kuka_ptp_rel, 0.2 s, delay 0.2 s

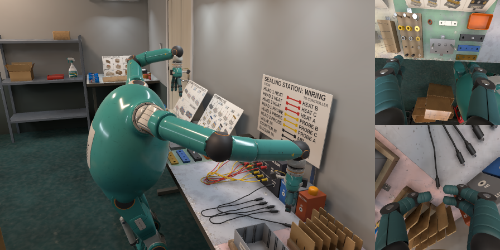R joints 62 83 -57 72 94 -81 -43, 480 -537 86, 0 1 -100, 69 72 0, 19, tips 0 -19 129, 12 18 131, -12 17 131. L joints 94 110 -53 124 -59 103 -46, 301 360 336, 0 0 -100, 0 -100 0, 126, tips 0 75 145, 12 -74 147, -12 -74 147. Torso joints 468. Base. Camera -164 -1268 733, 29 89 -34, 95 -31 1

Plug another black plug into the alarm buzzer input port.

R: PTP_REL {A1 -0.21, A2 -0.19, A3 -0.03, A4 -0.13, A5 -0.09, A6 0.28, A7 -0.03}
R: GRIP(19.5)
